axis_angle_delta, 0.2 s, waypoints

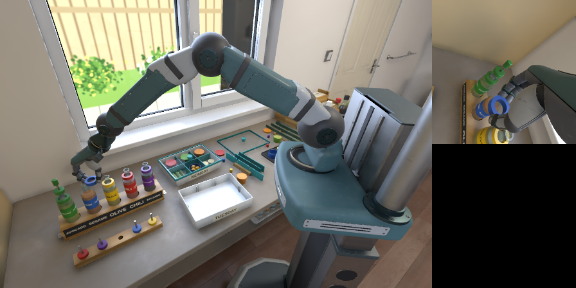R 762 32 1014, 0 0 -100, 100 2 0, 32, tips 15 23 124, 21 71 125, 4 71 125. Base. Camera 281 555 1518, 9 -84 -53, -99 -11 2

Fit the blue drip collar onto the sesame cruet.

position: 3.3 -1.2 1.3; rotation: -0.16 -0.42 -0.90 1.1; gripper: 1.7; thumb: 0.1 1.4 -0.4; index: -0.1 -1.0 -0.2; middle: 0.0 -0.5 -0.1
